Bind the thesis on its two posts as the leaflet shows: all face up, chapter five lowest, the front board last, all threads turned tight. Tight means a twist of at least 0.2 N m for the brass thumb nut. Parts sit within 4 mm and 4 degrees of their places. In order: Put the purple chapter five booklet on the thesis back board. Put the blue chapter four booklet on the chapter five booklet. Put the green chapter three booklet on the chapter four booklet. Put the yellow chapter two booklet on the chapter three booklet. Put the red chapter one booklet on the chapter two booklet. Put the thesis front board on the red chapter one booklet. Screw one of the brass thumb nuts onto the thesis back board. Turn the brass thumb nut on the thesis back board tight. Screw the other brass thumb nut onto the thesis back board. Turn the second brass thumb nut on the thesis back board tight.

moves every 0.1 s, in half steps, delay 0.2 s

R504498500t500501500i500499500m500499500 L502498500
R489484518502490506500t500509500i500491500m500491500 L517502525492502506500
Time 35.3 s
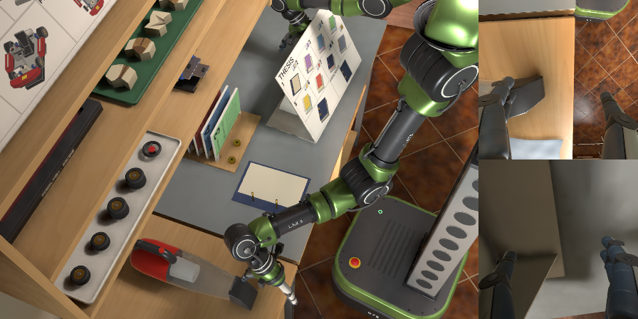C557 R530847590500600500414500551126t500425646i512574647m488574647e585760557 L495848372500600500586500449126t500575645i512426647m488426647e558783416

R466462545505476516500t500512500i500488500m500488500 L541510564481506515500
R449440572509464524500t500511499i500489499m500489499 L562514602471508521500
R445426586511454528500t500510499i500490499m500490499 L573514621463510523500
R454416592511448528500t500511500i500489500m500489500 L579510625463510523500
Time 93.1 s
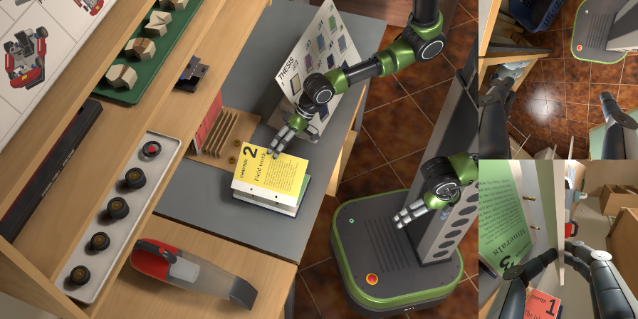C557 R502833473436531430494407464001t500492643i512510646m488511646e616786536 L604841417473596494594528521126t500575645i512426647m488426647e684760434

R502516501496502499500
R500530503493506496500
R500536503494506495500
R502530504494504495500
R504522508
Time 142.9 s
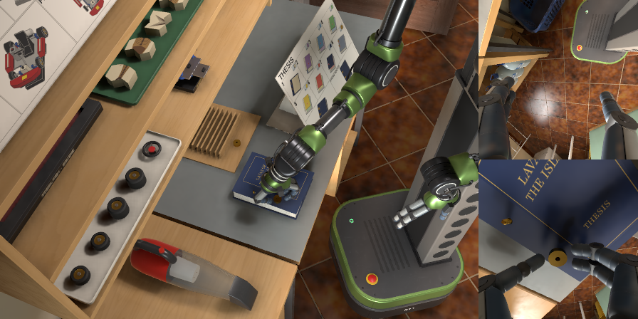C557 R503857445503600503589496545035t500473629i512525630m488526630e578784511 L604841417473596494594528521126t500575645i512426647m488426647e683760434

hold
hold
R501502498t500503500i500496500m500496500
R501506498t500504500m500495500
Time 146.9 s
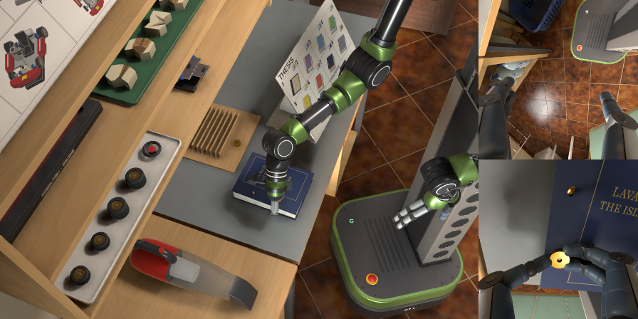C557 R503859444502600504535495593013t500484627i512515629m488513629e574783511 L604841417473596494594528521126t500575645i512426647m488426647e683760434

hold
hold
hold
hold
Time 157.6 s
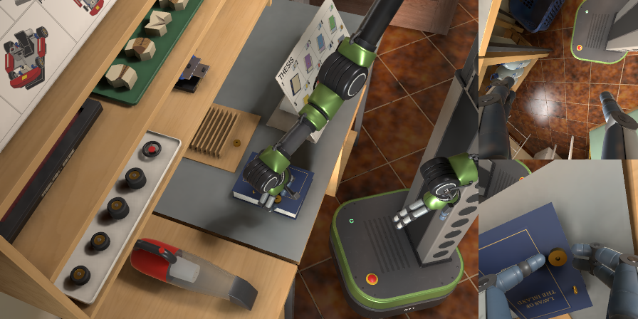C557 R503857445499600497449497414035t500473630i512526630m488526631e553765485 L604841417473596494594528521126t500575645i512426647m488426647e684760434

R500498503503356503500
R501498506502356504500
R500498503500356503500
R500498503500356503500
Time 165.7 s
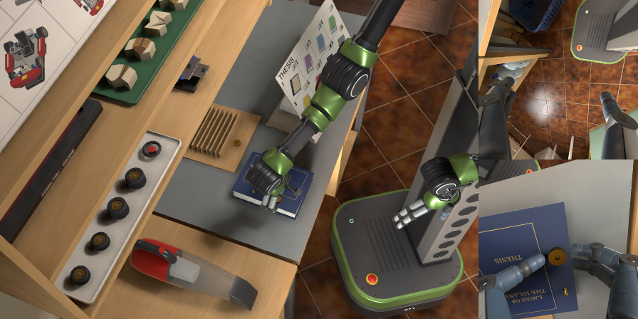C557 R503857445500600496468497405035t500473629i512526630m488525630e555767486 L604841417473596494594528521126t500575645i512426647m488426647e684760434

R502498504502356504500
R500498503500356503500
R500498503500356503500
R499498502500356503500
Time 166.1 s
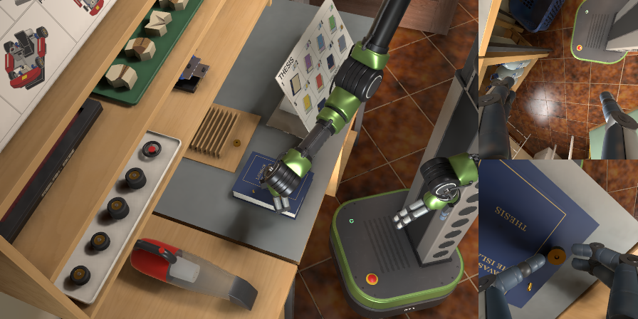C557 R503857445502600497548497413035t500473629i512526630m488525630e566776494 L604841417473596494594528521126t500575645i512426647m488426647e683760434

R500498503499356502500
R499498502497358503500
R499498502497364503500
R497498500497372503500
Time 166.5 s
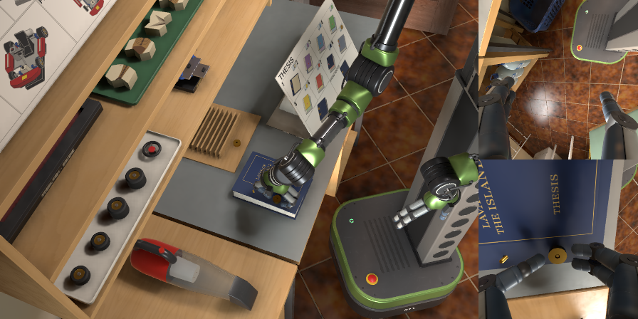C557 R503857445505600500597496477035t500473629i512526630m488525630e575782504 L604841417473596494594528521126t500575645i512426647m488426647e683760434

R498498499496394505500
R497498500496434505500
R498498499496468502500
hold
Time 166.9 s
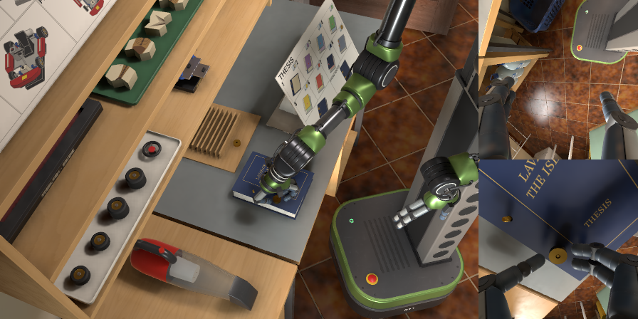C557 R503857445503600502589496545035t500473629i512526630m488525630e578784511 L604841417473596494594528521126t500575645i512426647m488426647e683760434

hold
hold
R500504503t500503500i500497500m500497500
R500506503t500504500i500496500m500495500
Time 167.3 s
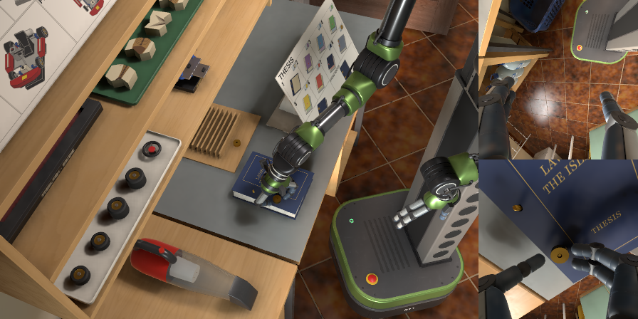C557 R503857445502600501585497552035t500473629i512526630m488525630e578784511 L604841417473596494594528521126t500575645i512426647m488426647e684760434

R500508503t500504500i500496500m500495500
R500506503t500504500i500496500m500495500
R500504503500502500500t500504500i500496500m500495500
R502502501500506500500t500504500i500496500m500495500
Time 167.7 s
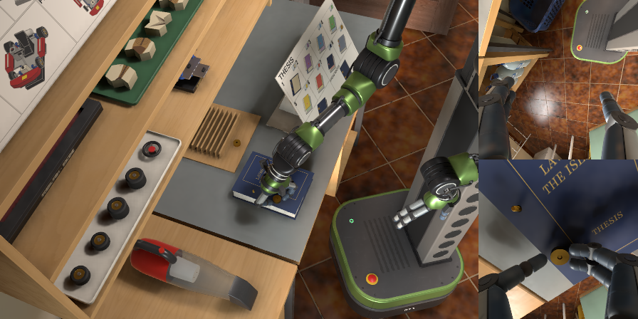C557 R502858445502600501585497552027t500477629i512522630m488521630e578784511 L604841417473596494594528521126t500575645i512426647m488426647e684760434

R500500500500516500500t500504500i500496500m500498500
R500500500500530500500t500504501i500496501m500501500
R502500501500560500500t500499501i500496501
R502500504500590500500t500506497i500496498m500493497
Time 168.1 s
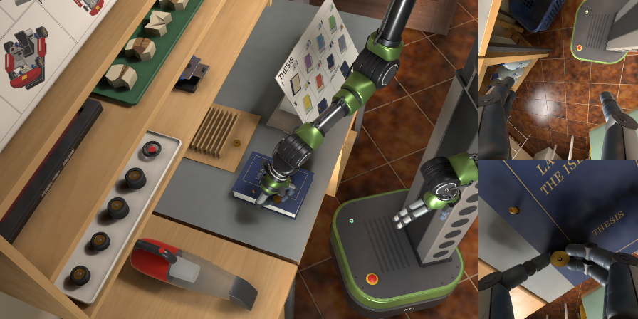C557 R502859445503600501588497547019t500482629i512518630m488518631e578784510 L604841417473596494594528521126t500575645i512426647m488426647e684760434

R502502504502616501500t500512491i500491494m500488494
R502502501502632501500t500519486i500487491m500484492
R500500500502640501500m500487493
R502498501502644501500i500487494m500487494
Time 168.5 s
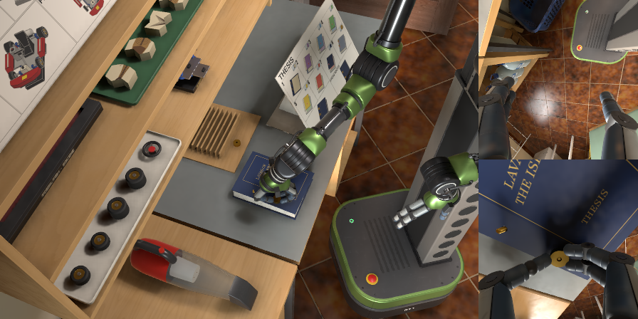C557 R503859445504600500600496498014t500484628i512515629m488515629e575782505 L604841417473596494594528521126t500575645i512426647m488426647e683760434

R502496501502644501500t500517489
R503496500504646501500t500517490
R503496500503644500500
R503496500503644500500
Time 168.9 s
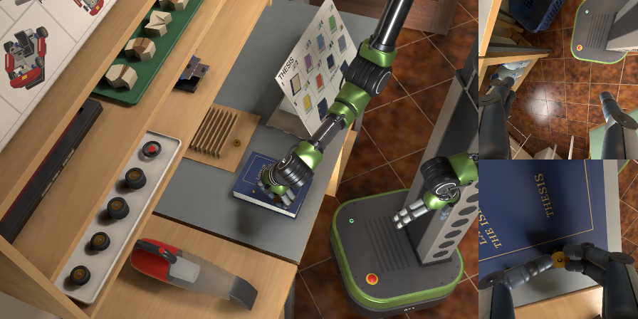C557 R503859446502600497567496426013t500485627i512515629m488515629e566776494 L604841417473596494594528521126t500575645i512426647m488426647e684760434

R502496501503644500500
R502496501503646497500
R502496501503646497500
R502496501501646496500
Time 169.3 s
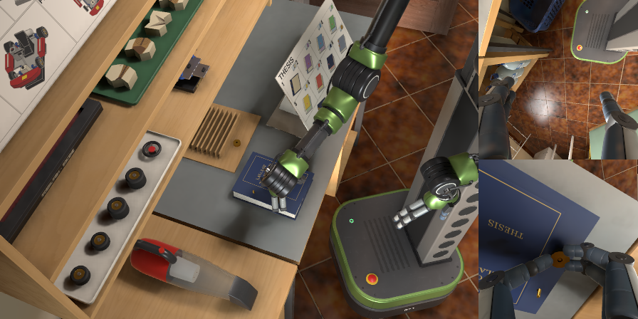C557 R503859445499600496490496401013t500485627i512515629m488515629e555767486 L604841417473596494594528521126t500575645i512426647m488426647e684760434

R502496501500644497500
R502498501500644497500
R503498503500646497500
R503498503500646497500
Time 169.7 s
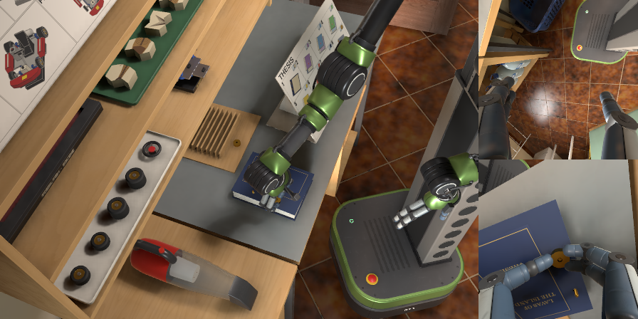C557 R503859445497600498420496440013t500485627i512515629m488515629e547762486 L604841417473596494594528521126t500575645i512426647m488426647e684760434

R503498503498646499500
R503498503497646497500
R503498503496646499500
R503498503496646499500
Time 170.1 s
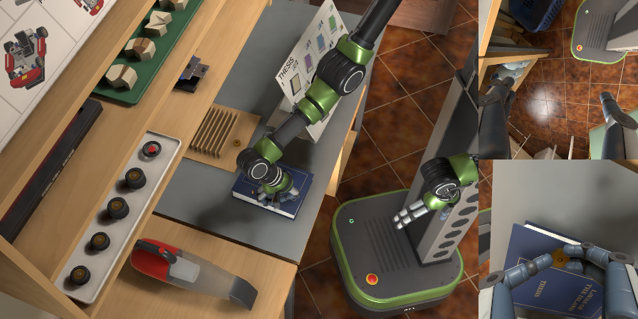C557 R503859445496600502402496518013t500485627i512515629m488515629e552770496 L604841417473596494594528521126t500575645i512426647m488426647e684760434

R503498503496646499500
R503498503497646500500
R503498503497646500500t500516490i500487493m500485493
R503498503496648502500
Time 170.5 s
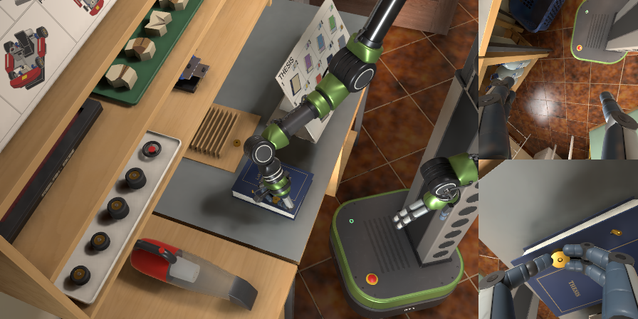C557 R502859445498600504447495585013t500485627i512514629m488516630e563779505 L604841417473596494594528521126t500575645i512426647m488426647e683760434

R503498503496642502500
R504496501495634503500i500492494m500482490
R504496498496612505500i500496497m500480489
R505498497496574505500t500515491i500497499m500477488
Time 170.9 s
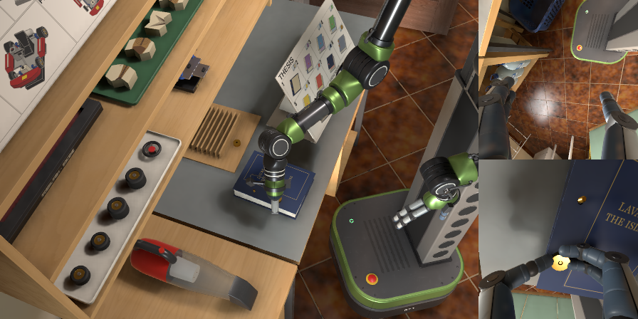C557 R502859445502600505526495597010t500485627i512506626m488520631e573783511 L604841417473596494594528521126t500575645i512426647m488426647e683760434

Rt500511495m500477487
hold
Rt500511494i500497500m500481491
Rt500507497i500495500m500489495
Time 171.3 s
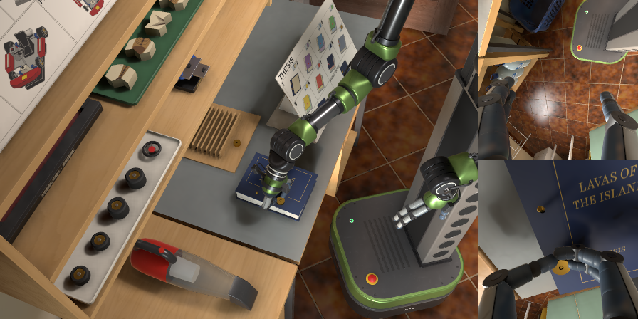C557 R503859446502600502562497579000t500495622i512503624m488511629e577784512 L604841417473596494594528521126t500575645i512426647m488426647e683760434

Rt500508496i500493498m500491495
R500494500
Rt500506496i500494498
R500494500t500497500i500503501m500500498
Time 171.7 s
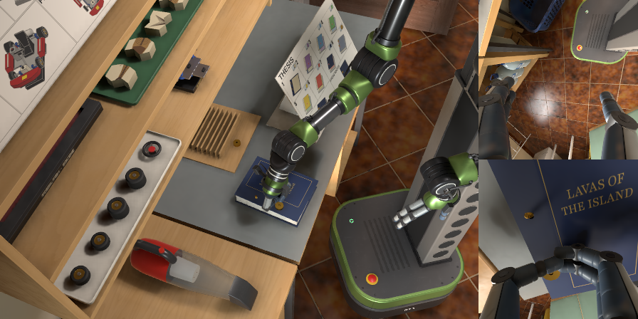C557 R503859445502600503562497578000t500499623i512503626m488504628e577784512 L604841417473596494594528521126t500575645i512426647m488426647e684760434

Rt500483505i500515504m500514502
Rt500477506i500518504m500520502
Rt500478506i500519504m500519502
Rt500483503
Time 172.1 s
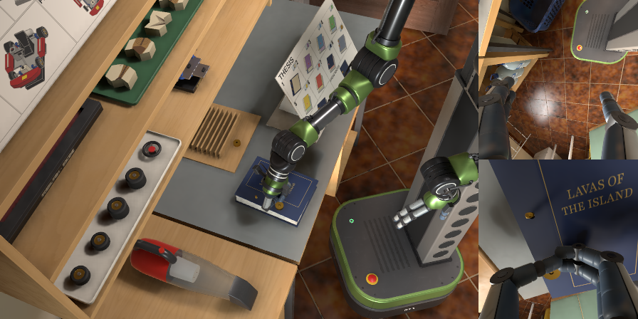C557 R502859445501600502562497578003t500491625i512510628m488511629e577784512 L604841417473596494594528521126t500575645i512426647m488426647e684760434

Rt500494501
Ri500503500
R502498501
R502494501t500501500
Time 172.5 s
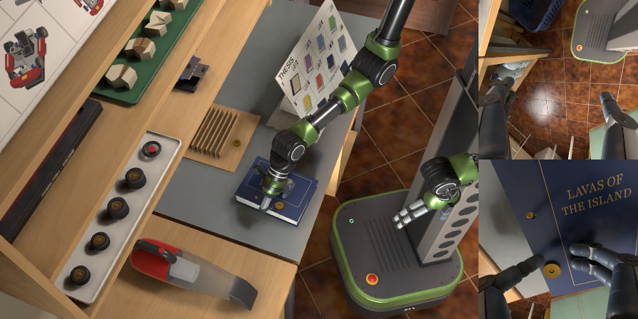C557 R502859445502600502562497578037t500472629i512525631m488526631e577784512 L604841417473596494594528521126t500575645i512426647m488426647e684760434

R502486501
R502470501
R498458506502494501500
R487454515507474504500
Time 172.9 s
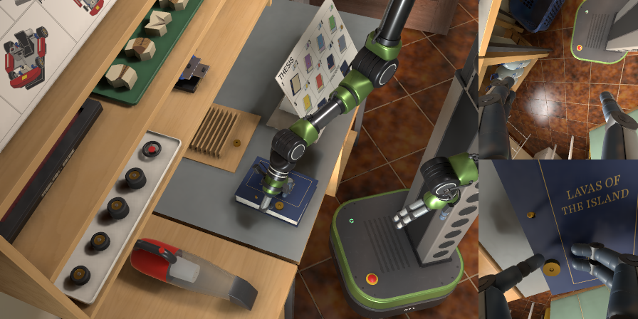C557 R502857445502600502562497578036t500473629i512526631m488526631e577784512 L604841417473596494594528521126t500575645i512426647m488426647e683760434

R477460528513454506500
R471466535518440507500
R470472540520434507500
R468476541519434505500
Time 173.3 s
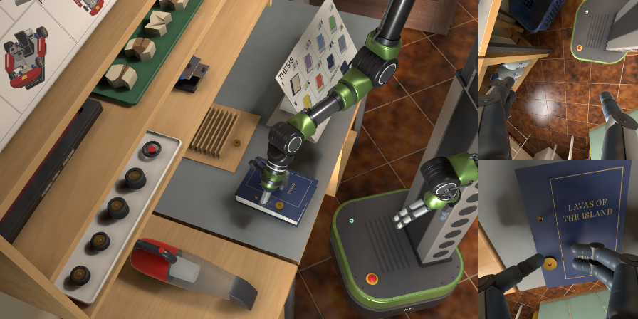C557 R499850448498600508545494589036t500473629i512526631m488526631e576784512 L604841417473596494594528521126t500575645i512426647m488426647e683760434

R470480543519434505500
R471482544517432504500
R471484544519432503500
R471486544519432503500
